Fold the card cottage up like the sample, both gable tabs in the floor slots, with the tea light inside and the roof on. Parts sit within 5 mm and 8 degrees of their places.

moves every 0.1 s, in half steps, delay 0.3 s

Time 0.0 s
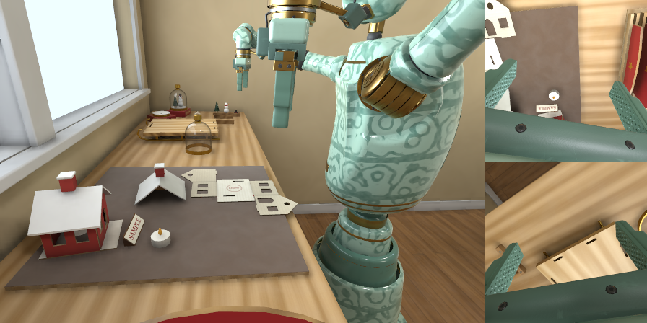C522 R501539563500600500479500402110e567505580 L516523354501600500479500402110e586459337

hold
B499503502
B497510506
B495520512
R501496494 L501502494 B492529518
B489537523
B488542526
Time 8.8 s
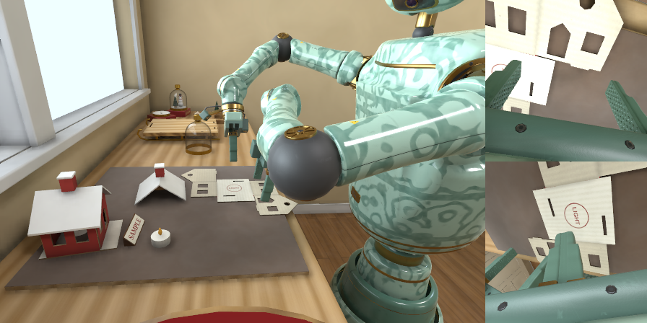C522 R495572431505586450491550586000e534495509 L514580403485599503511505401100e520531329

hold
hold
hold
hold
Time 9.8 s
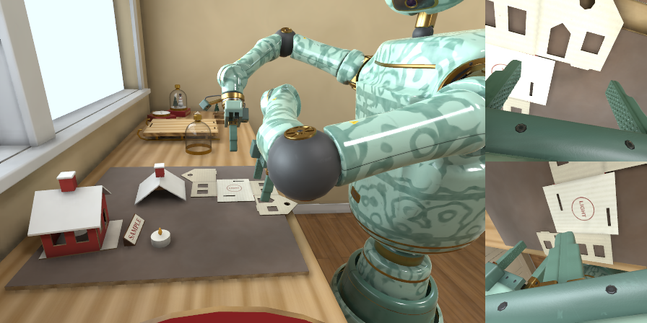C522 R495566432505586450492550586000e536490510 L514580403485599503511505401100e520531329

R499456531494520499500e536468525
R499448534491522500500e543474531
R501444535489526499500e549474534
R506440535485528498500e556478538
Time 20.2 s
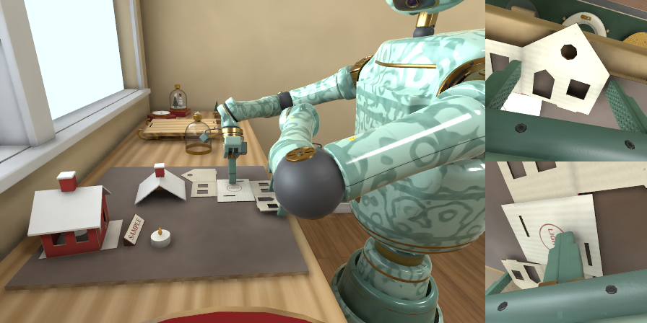C522 R495592432505587451491550586000e541544512 L525590403485599504510506401100e522538329

hold
L499500506
L498498512
L499494511
L499488506
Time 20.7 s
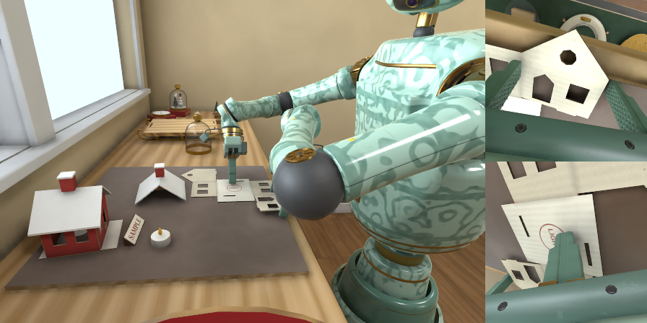C522 R495592432505587451491549586000e541544512 L526591403485599504510506401100e522539330

L499480506
L497472510498500499500
L498466515
L497462517e488474521
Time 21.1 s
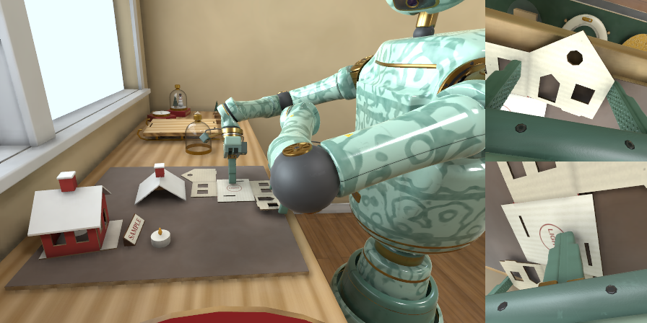C522 R495592432505587451491549586000e541544512 L525589405485599504510505401100e521538332

L496462523500500500500e488474525
L496464528e490470531
L496464532499500502500e491468536
L497468535
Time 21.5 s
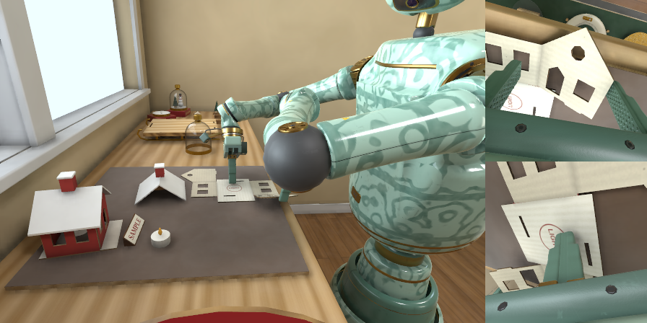C522 R495592432505587451490549586000e541544512 L525582407486599502510504401100e518532335

L497474535500502500500
L497480530498502499500
L496486523
L497492517
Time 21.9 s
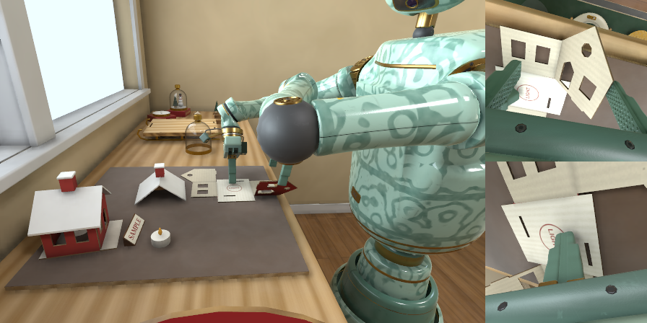C522 R495592432505587451490549586000e541544512 L525574414485599500511502401100e516524343

L498496508
hold
hold
hold
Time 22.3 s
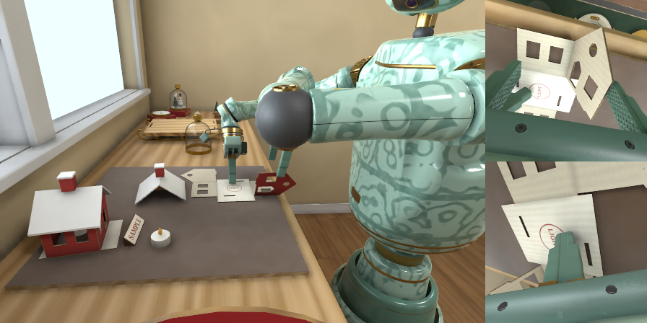C522 R495592432505587451491549586000e541544512 L524572419486599500510501401100e516521349

L504506500500500500460
L508512498500498500460
L515520494498498499460
L517524494498500499460
L516522495500500500460e503520499
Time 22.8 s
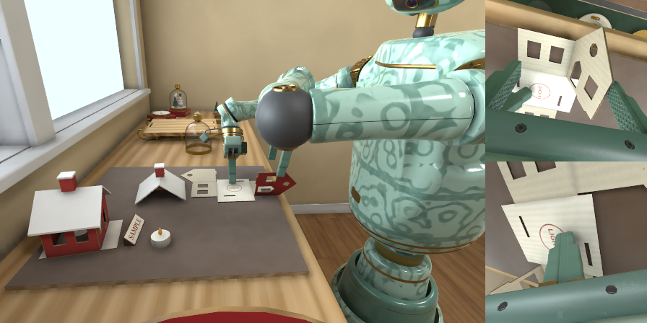C522 R495592432505587451491549586000e541544512 L524572418485599500510501401100e516521349

L512518495500500500460e503518499
L506510497e502508501
Le501502503
hold
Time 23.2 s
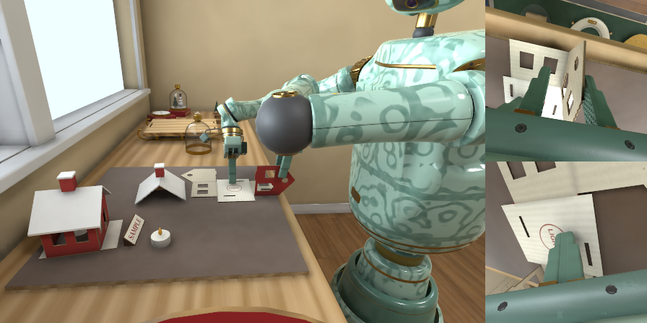C522 R495592432505587451491549586000e541544512 L528577417486599499511500401021e516524349

L500500500
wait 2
L500500500498498499497
L500500500498498499497
L500500500500500500497
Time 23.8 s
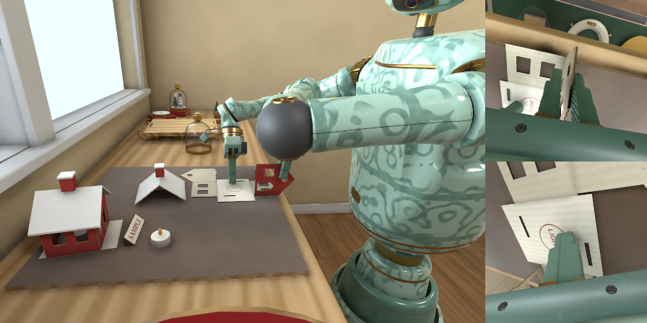C522 R495592432505587451491549586000e541544512 L529578417486599499511500401012e516525349

hold
L500500500500500500497
hold
L496496500
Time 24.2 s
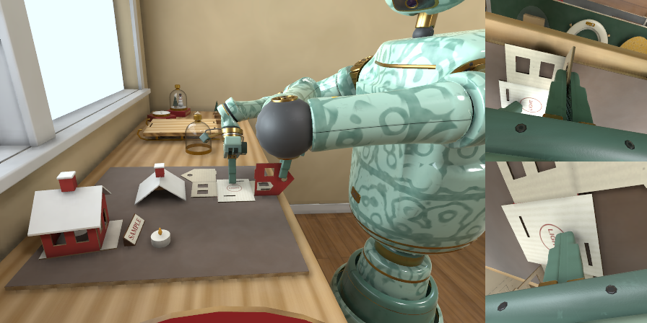C522 R495592432505587451491549586000e541544512 L529578417486599498511500401003e516525349

L489490499500500500505
L479482497
L465474497501500503500
L452472496501500503500
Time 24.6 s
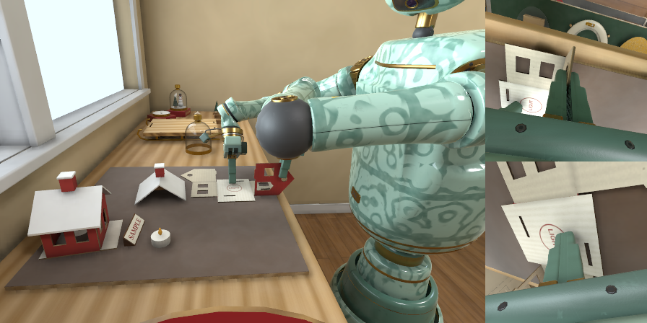C522 R495592432505587451491550586000e541544512 L528578417487599498511499401002e516525349

L446472495e499492486
L439478494501498503500
L433484493501498503500
L429494492501498503500
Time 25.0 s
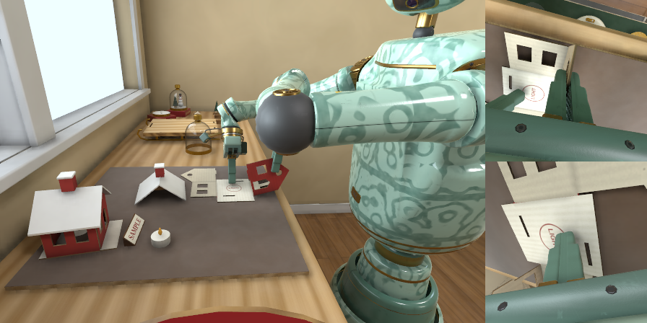C522 R495592432505587451491549586000e541544512 L522573416489599498510499401003e516522346

L429504492500498500500
L433512493e503522499
L437522494e503530502
L444526494499500502500e504528505
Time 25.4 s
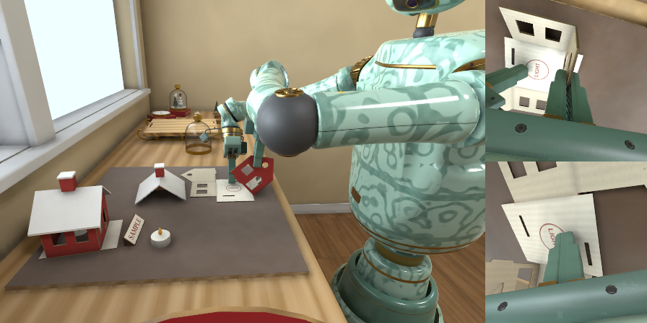C522 R495592432505587451491549586000e541544512 L509569414492600499511500401003e516522344

L453528494
L465526497
L479520497501498503500
L488514498
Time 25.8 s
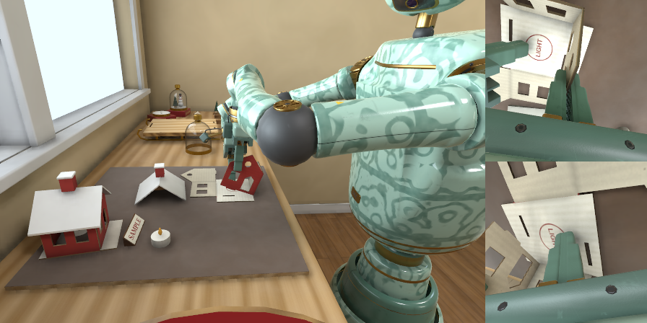C522 R495592432505587451491549586000e541544512 L497573413494600499511499401003e516526344

L494510499
hold
hold
L494512499499502502500
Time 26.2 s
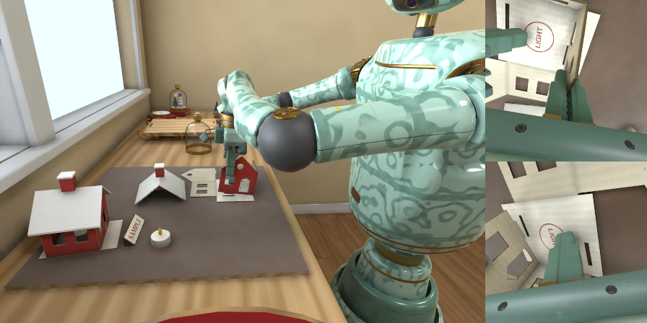C522 R495592432505587451491549586000e541544512 L493575413494600499511500401003e517529345

L489516496499504502500
L489516496
L490514497
L494510499
L497508501
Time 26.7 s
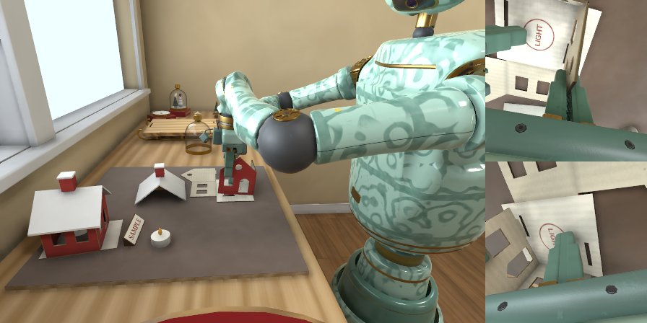C522 R495592432505587451491550586000e541544512 L492576413494600499511499401003e517529345

L499506502
L498506503
L498508503
L498508503
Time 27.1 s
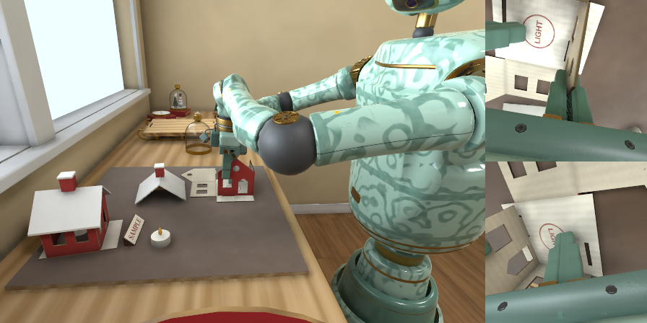C522 R495592432505587451491550586000e541544512 L490577413494600499510499401003e517530346

L497510501
L498512499
L498516499
L498518499
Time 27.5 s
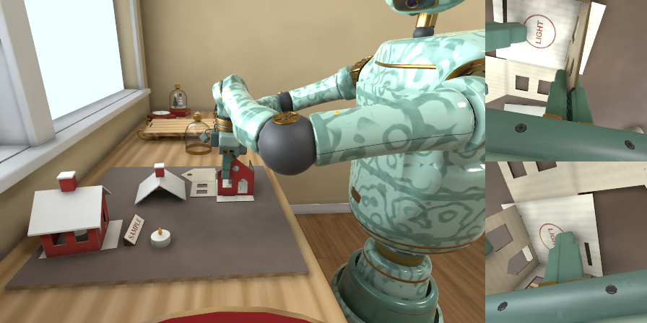C522 R495592432505587451491549586000e541544512 L490578413494600499509499400002e517530346

hold
hold
L498518499500500500512
hold
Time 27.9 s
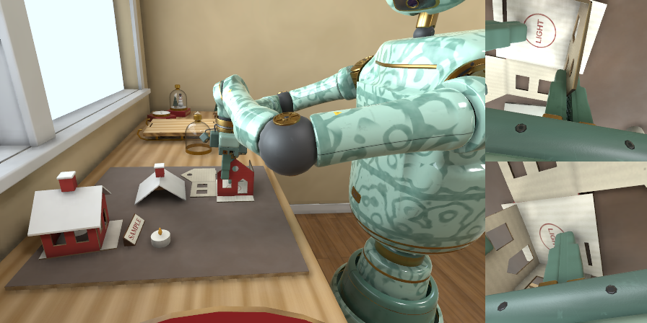C522 R495592432504587451491549586000e541544512 L490578413493600499509500400003e517531346

hold
hold
R503500499 L503480499
R503482499 L504444500
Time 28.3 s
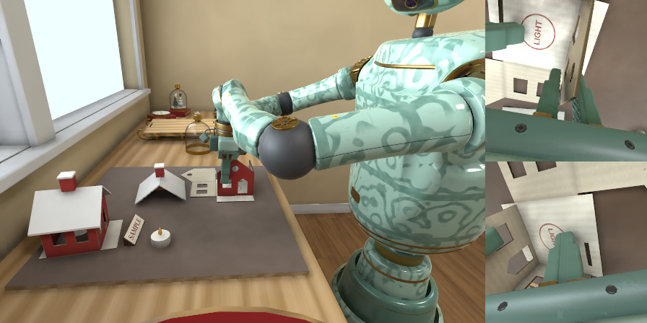C522 R495592432505587451491550586000e541544512 L490580413493600499509499400015e518532346

R502460501502500501500 L510420503504510505500e492456493
R501440503503502504500 L517418507508530511500e495470484
R489444512508504514500 L523440513513554518500e503504474
R468466528518508533500 L526470519520574525500e511548467
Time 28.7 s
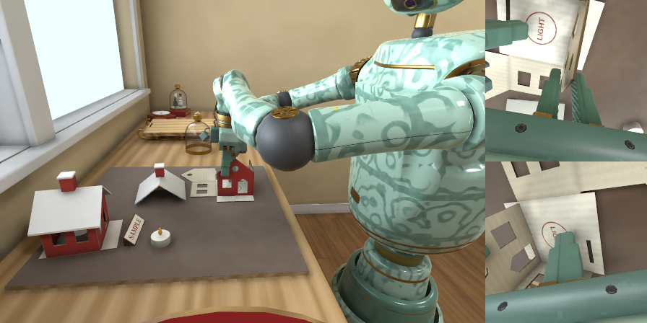C522 R495589432505587451491549587000e540543512 L490573413492600499508500400015e517528346

R456486537526512544500 L530490521524584527500e520578463
R455496539527512547500 L534498521525588530500e530590466
R456496537525512546500 L537498520525590530500e536590472
R461496533522512542500 L538498521525588530500e539586478
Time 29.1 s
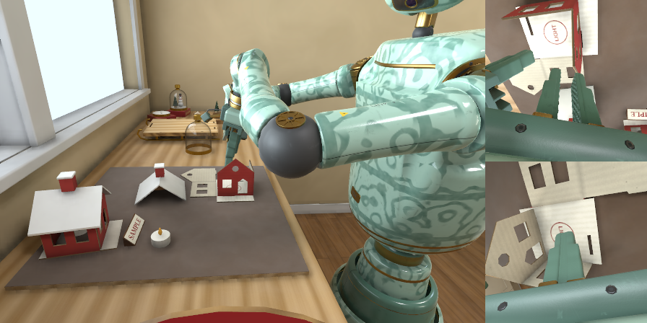C522 R490580436488591460487538591000e540537515 L495562416481597518464510407015e517529340

R466500532521510537500 L538504521523584529500e542578487
R470502529516508532500 L536512518519576527500e543570492
R476506523513508526500 L529526514516560520500
R482510515512506520500 L518542508511538513500
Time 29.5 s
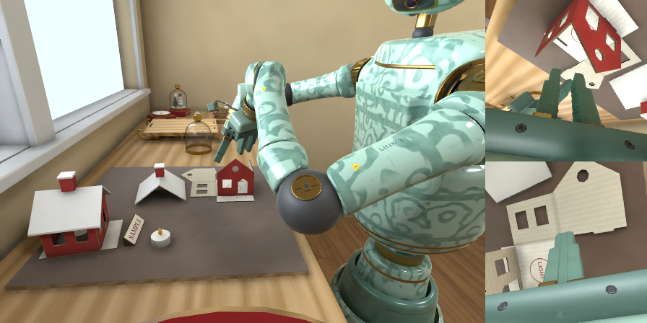C522 R481579444456587479487517598000e542537517 L503561421483586548413510452015e524548334

R491512509507504513500 L510540503505518507500
L504520500501506503500
R501500503502500501500
hold
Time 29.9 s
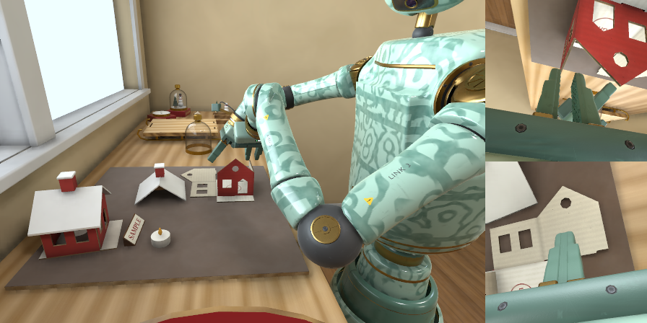C522 R476581448440580490489505599000e543539517 L508568424494579561401500489015e533561333

R501500498500500500500
R501502498500500500540 L501506503
R500506500500500500540 L500518509
R497512501500500500540 L500528512
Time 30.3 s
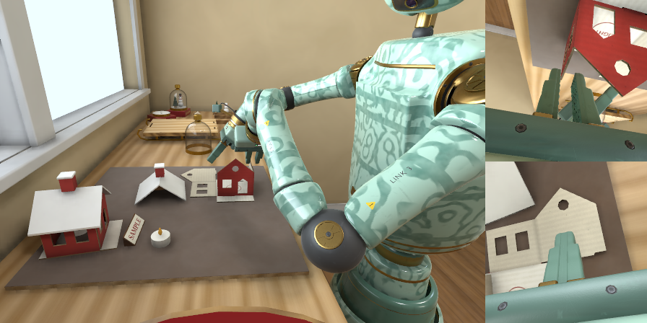C522 R476581449439579490489504599000e543540517 L509569424494579561400500491015e535563332

R497514501500500500540 L502530513
R499514502501502498540 L501528510
R499514502501502498528 L502522508
R498510499500500500500 L502514505
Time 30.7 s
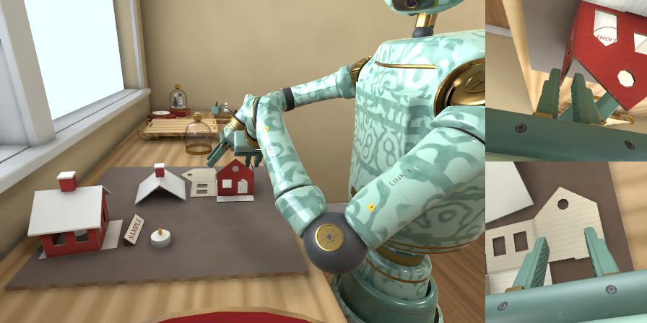C522 R475583449439579490490504599057e544541517 L509574426494579561400500491015e536565334

R500504500
hold
hold
hold
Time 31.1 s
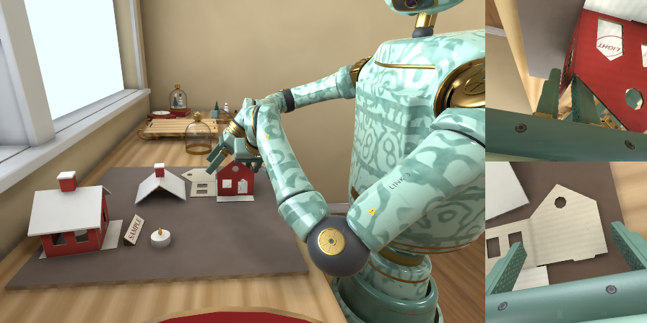C522 R475585449440579491490504599100e544542516 L509578427494579561400500491015e538567335

hold
R500508500 L502500501500500500496
R500516500
R501520498 L500500500500500500497
R501520498
R500516500 L501498498500500500497
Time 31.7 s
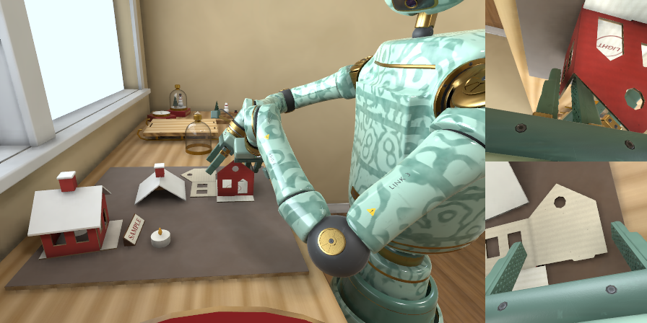C522 R475586449440579491490504599100e544542517 L509578427494579561400500490010e538568335

R502512501
L502504501
R503504499500500500500 L502508501e506508506
Le506508506
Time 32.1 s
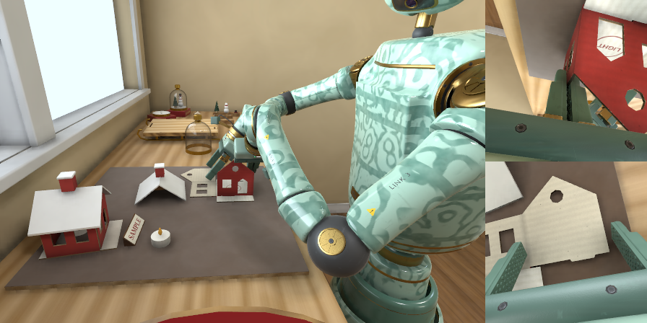C522 R475591449440579491490504599100e545544516 L509578427494579561400500491002e538568335

L500508500498500499506
hold
hold
hold
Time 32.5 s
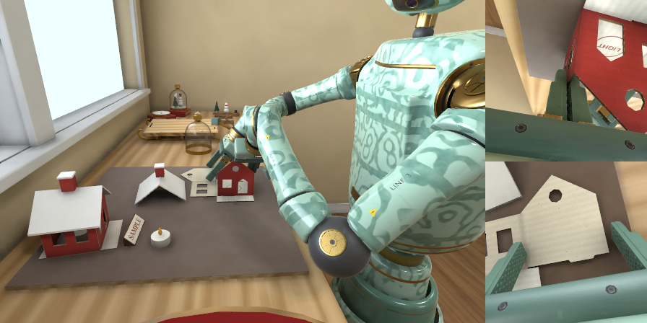C522 R475591449439579491490503599100e545545516 L509578427494579561400500491002e539568336

hold
R501502494
R501502489
R502500488
R500500491
R500498496
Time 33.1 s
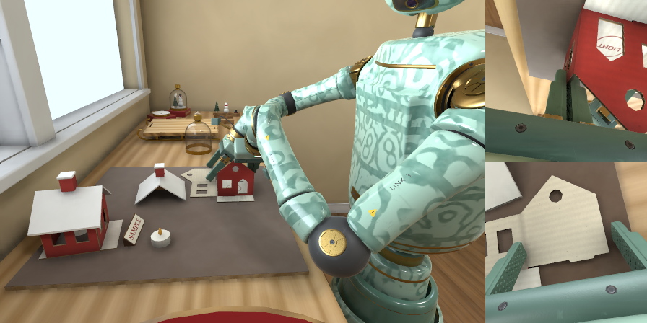C522 R475591449439579492490502599101e544545516 L509578427494579561400500491003e539568336

R499494497
R500488496
R500480496
R501476494
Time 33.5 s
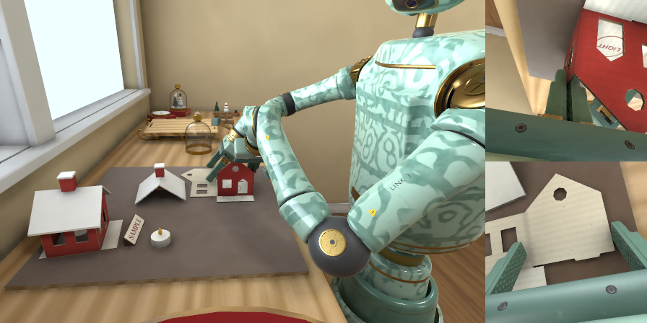C522 R475591448439579492490503599101e544545515 L509578427494579561400500490003e539568336

R502470492
R501468489
R502468488
R503472486
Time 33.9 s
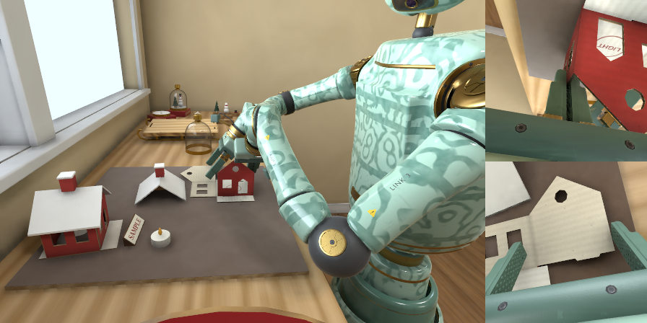C522 R475588447439579492490503599101e543543515 L509578427494579561400500490003e539568335

R501478489
R494486503
R482496520497500501500
R469518524
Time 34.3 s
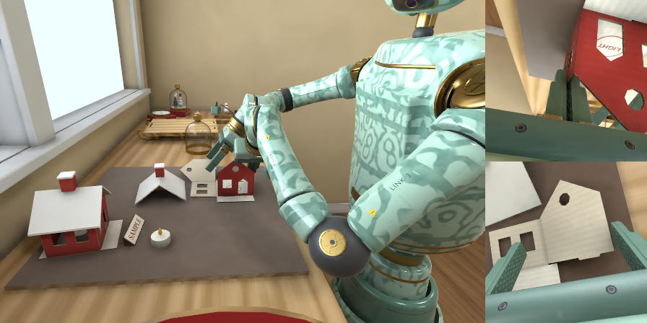C522 R475581445439579492490503599101e541541514 L509578427494579561400500490003e539568336

R460538514
R458542502
R463538496
R475526495
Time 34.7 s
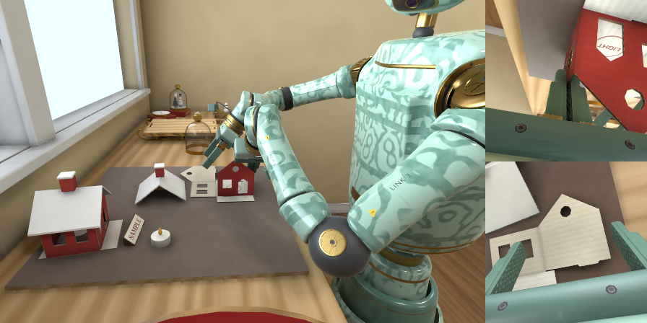C522 R472581448439579491490504599100e541540515 L509578427494579561400500490003e539568336

R486514497
R494506499
hold
hold
